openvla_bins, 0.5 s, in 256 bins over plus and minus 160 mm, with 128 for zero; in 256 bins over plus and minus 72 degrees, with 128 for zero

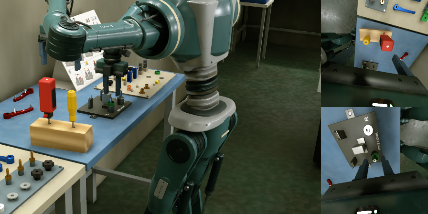R -184 -58 1792, -4 92 39, 93 18 -32, 36. L -311 -136 1471, -4 92 39, -93 -17 32, 110. Base. Camera 734, 4 -92 -39

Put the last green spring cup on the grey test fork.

152 99 188 128 128 128 90 128 128 128 128 128 128 255 128 128 128
